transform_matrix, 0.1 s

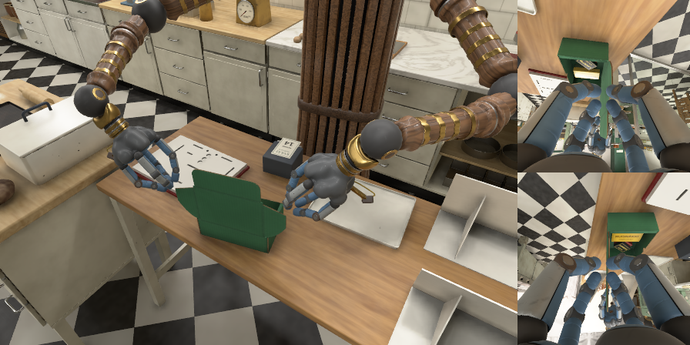R 777 -279 216, -3 61 -79, -74 52 43, 20, tips 0 -20 179, 20 0 179, 0 19 179, -20 0 179. L 723 80 219, 9 -59 -80, 58 69 -44, 19, tips 0 20 179, 20 0 179, 0 -19 179, -19 0 179. Base. Camera 1333 276 863, -69 -33 -65, -41 91 -3
right matrix: -0.674 -0.738 -0.034 0.777 -0.597 0.516 0.614 -0.279 -0.436 0.434 -0.789 0.216; gripper: 0.020; thumb: 0.000 -0.020 0.179; index: 0.020 0.000 0.179; middle: 0.000 0.019 0.179; ring: -0.020 0.000 0.179
left matrix: -0.812 0.577 0.087 0.723 0.423 0.685 -0.593 0.080 -0.402 -0.445 -0.800 0.219; gripper: 0.019; thumb: 0.000 0.020 0.179; index: 0.020 0.000 0.179; middle: 0.000 -0.019 0.179; ring: -0.019 0.000 0.179
base: 0.000 0.000 0.000

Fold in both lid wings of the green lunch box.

right matrix: -0.673 -0.739 -0.035 0.777 -0.597 0.516 0.615 -0.279 -0.436 0.434 -0.788 0.216
left matrix: -0.777 0.624 0.079 0.741 0.458 0.647 -0.610 0.078 -0.432 -0.437 -0.789 0.217; index: 0.019 0.000 0.179; ring: -0.020 0.000 0.179
